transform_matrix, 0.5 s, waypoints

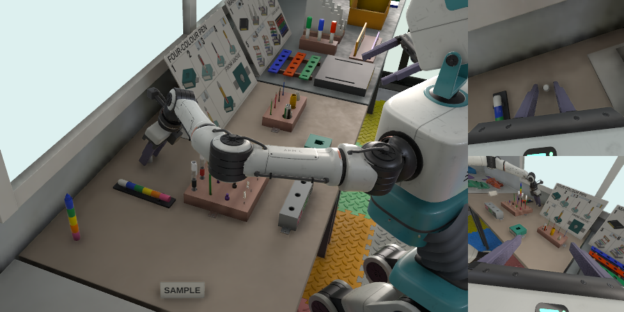R 440 -246 184, 39 83 -40, 92 -39 10, 128. L 641 463 21, 44 16 -88, 35 -94 0, 40. Base. Camera -415 1012 930, 61 -50 -61, -61 -79 4
right matrix: 0.070 0.917 0.392 0.440 0.404 -0.385 0.830 -0.246 0.912 0.100 -0.398 0.184; gripper: 0.128
left matrix: 0.824 0.350 0.445 0.641 0.310 -0.937 0.163 0.463 0.473 0.004 -0.881 0.021; gripper: 0.040
base: 0.000 0.000 0.000

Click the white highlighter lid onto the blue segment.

left matrix: 0.823 0.354 0.444 0.641 0.314 -0.935 0.165 0.463 0.473 0.004 -0.881 0.025; gripper: 0.000
